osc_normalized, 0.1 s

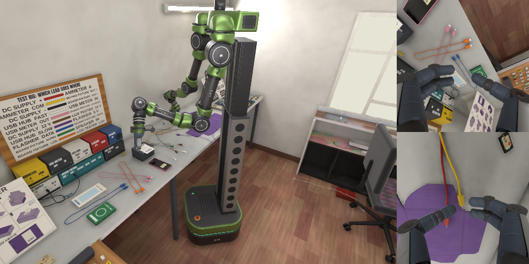R 262 -565 832, 2 -3 -100, 82 -57 3, 21, tips 0 -20 130, 12 18 131, -12 18 131. L 513 286 1091, 15 2 -99, -13 99 0, 28, tips 0 23 129, 12 -22 130, -12 -22 130. Base. Camera 353 1277 1757, -15 -85 -50, -99 16 2

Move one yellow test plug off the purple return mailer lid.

[0.003, 0.004, -0.046, 0.000, 0.000, 0.000, 0.67, 0.000, 0.000, 0.000, 0.000, 0.000, 0.000, 0.000, 0.000, 0.000, 0.000, 0.000, 0.000, 0.000, 0.000, 0.000, 0.56, 0.000, 0.000, 0.000, 0.000, 0.000, 0.000, 0.000, 0.000, 0.000, 0.000, 0.000, 0.000]
